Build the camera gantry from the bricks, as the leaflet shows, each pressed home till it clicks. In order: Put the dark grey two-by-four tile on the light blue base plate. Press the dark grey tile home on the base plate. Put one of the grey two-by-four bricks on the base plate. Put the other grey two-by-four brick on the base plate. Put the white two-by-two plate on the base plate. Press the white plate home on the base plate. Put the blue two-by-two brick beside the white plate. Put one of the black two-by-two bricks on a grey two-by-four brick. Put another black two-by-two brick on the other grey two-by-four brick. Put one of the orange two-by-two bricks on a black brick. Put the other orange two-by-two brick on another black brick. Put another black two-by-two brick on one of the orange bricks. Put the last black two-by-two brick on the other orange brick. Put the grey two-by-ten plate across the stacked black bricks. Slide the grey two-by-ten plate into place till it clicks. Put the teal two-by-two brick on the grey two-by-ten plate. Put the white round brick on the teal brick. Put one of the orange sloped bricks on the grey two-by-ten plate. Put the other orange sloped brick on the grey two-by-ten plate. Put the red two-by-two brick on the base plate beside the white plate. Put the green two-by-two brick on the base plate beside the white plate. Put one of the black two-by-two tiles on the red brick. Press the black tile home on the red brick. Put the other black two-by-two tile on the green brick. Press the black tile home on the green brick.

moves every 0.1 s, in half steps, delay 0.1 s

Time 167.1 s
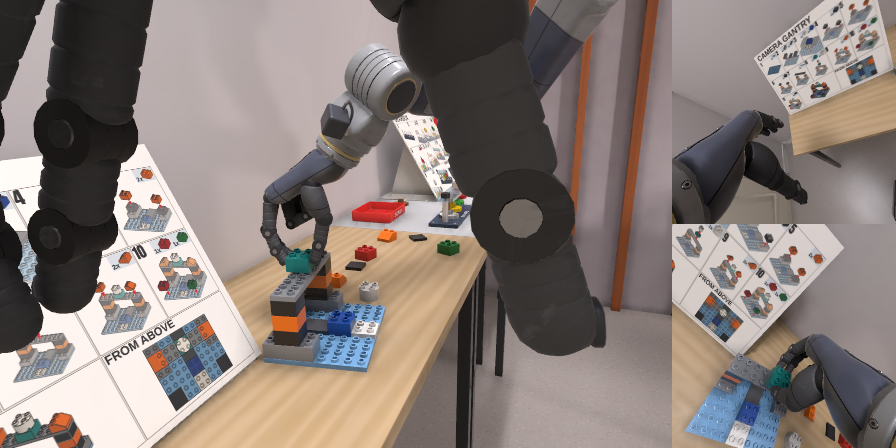C514 R483543389500600500404500529025t516525624i523565625m505566625r490543556l478542551e564502437 L494507276500600500598500480096t515512623i521394624m504394625r487393622l472396602e553522282

R511502500
R507502506t503534487m501485494
R501502508
R498502505
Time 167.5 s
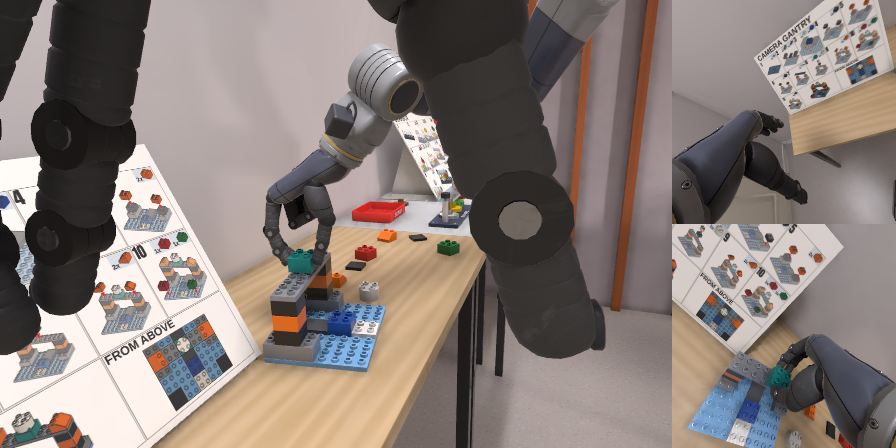C514 R484543389500600500404500529025t516525624i523565625m506566625r490543556l478542551e565503437 L494507276500600500598500480096t515512623i521394624m504394625r487393622l472396602e553522282

R496504500
R498504496
R503504497
R505514498
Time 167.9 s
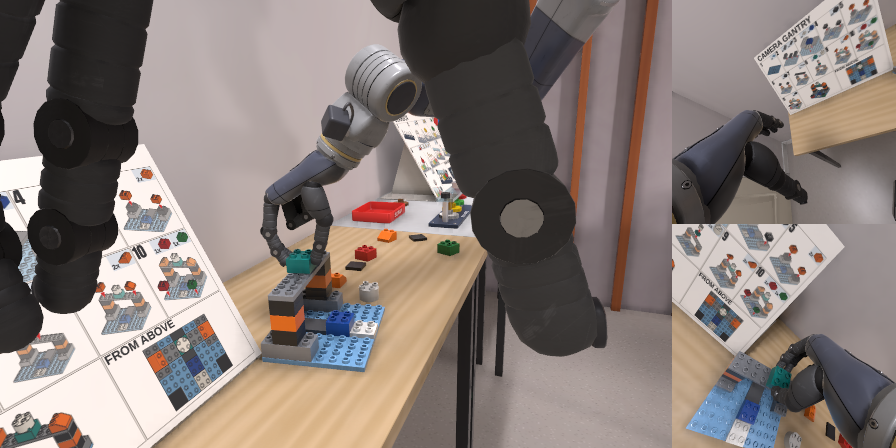C514 R483544389500600500404500529025t515525624i523565625m507566625r490543556l478542551e564503437 L494507276500600500598500480096t515512623i521394624m504394625r487393622l472396602e553522282

R504522498
R504522500
Ri498481494
hold
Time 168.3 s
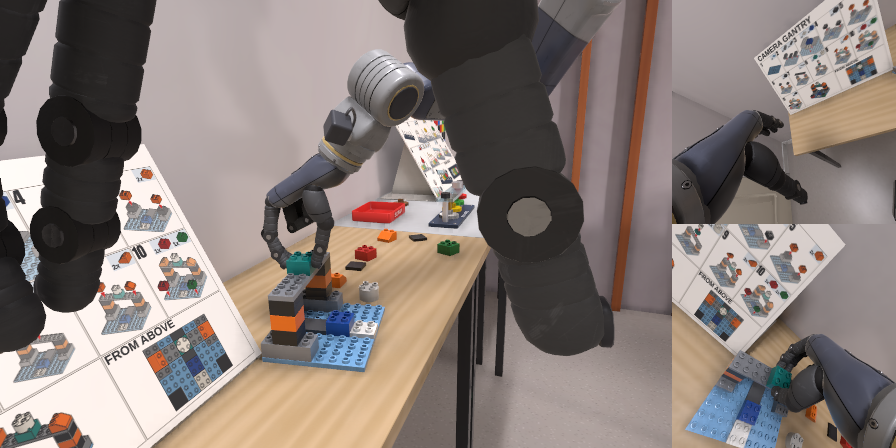C514 R483545389499600500404499529025t515525624i523565625m507566625r490543556l478542551e565503437 L494507276500600500598500480096t515512623i521394624m504394625r487393622l472396602e553522282

hold
R504508498t502518495i499490497m499492497
R504500498t500501500i499500500m500499500
R504498498t500498500i500501500m500501500
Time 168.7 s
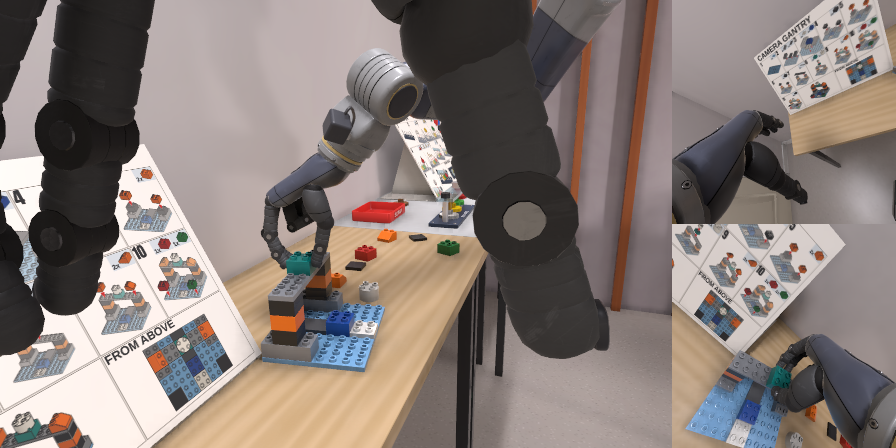C514 R483545389500600500404500529026t515525624i523565626m506566625r490543556l478542551e565503437 L494507276500600500598500480096t515512623i521394624m504394625r487393622l472396602e553522282

R504494498t500498500i500502500m500502500
R505478498t500497500i500503500m500503500
R508460503t500494500i500508500m500508500r500499502l500499501e490486511
R520454520501502502500t500488500i500514500m500513500r500497503l501498505e507484521
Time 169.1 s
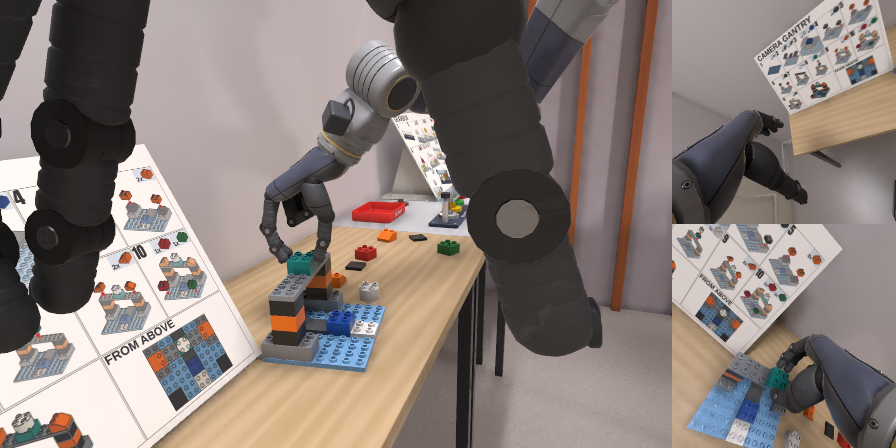C514 R483541389500600500404500529033t514521624i523569626m506570625r490543556l478542551e564503437 L494507276500600500598500480096t515512623i521394624m504394625r487393622l472396602e553522282

R536458541500506500500t501491500r500498506l500499503
R552480556500508500500r500499504l501498504
R560502565500508500500l501498503e586496525
R561520567500508500500r500500502l501499503e593490521
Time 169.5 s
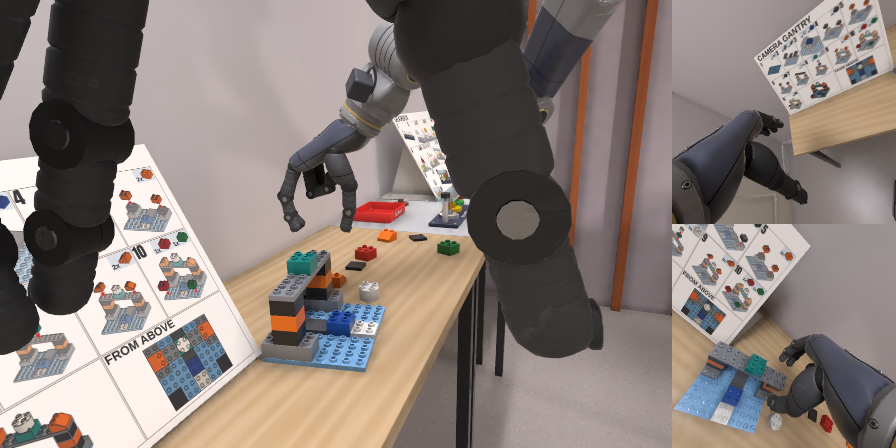C514 R492535399499600500406499533055t515511624i523582626m506582625r490540561l478539556e572501442 L494507276500600500598500480096t515512623i521394624m504394625r487393622l472396602e553522282

R558534564499508498500r500500502e593488515
R549550555499508498500t500501500r500500502l500500502e582488507
R539564544r500500502
R526570528502504499500r500500502l500500501
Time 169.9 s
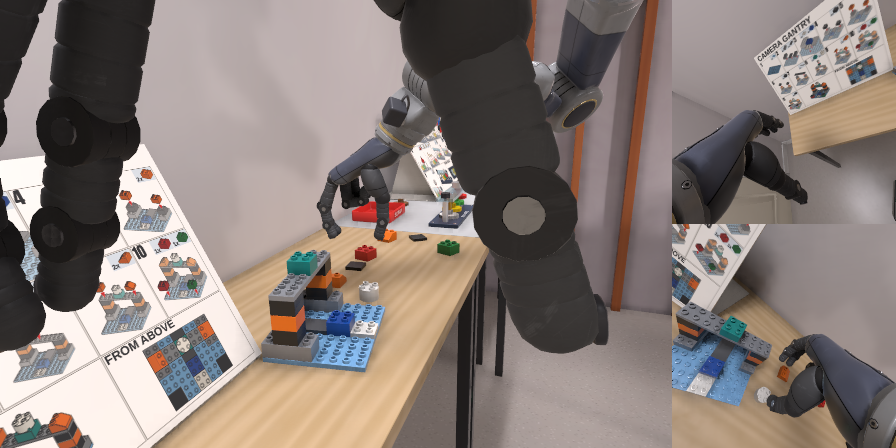C514 R503544412500600500408500538055t515511624i523582626m506582625r490540564l478539559e592499445 L494507276500600500598500480096t515512623i521394624m504394625r487393622l472396602e553522282

R515568513r500500502
R506552504
R503532501
R501516497
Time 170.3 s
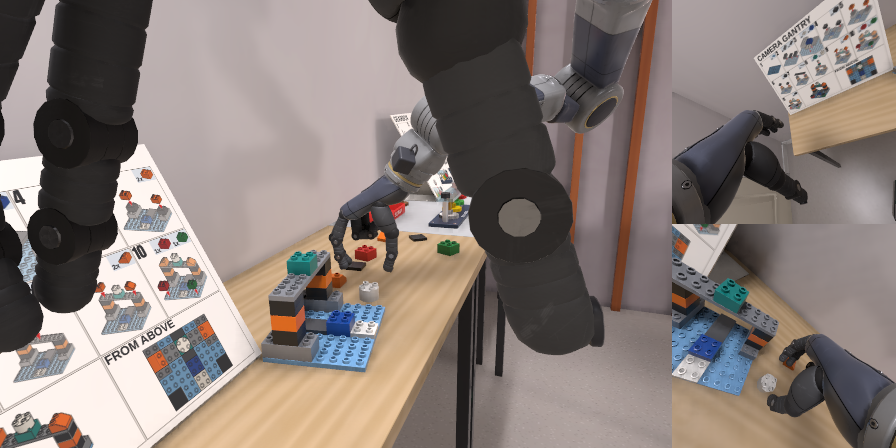C514 R506558415500600500408500539055t515512624i523582626m506582625r490540566l478539559e599500443 L494507276500600500598500480096t515512623i521394624m504394625r487393622l472396602e553522282

R502508499
hold
hold
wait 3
R504516498t500505500i501496499m500495500
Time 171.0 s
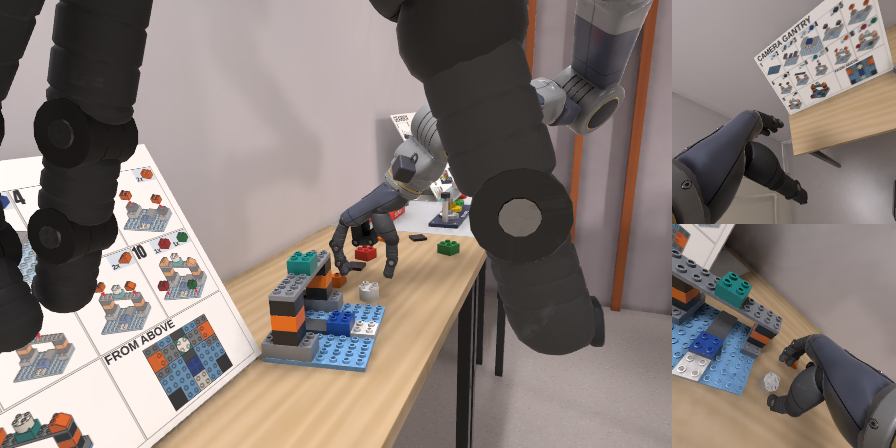C514 R506559415500600500408500540055t515512624i523582626m506582625r490540566l478539559e599500443 L494507276500600500598500480096t515512623i521394624m504394625r487393622l472396602e553522282

R505532496498500501500
R505534496t500505500i500495500m500495500
R504530498t500504500i500495500m500495500
R502518499t500504500m500495500
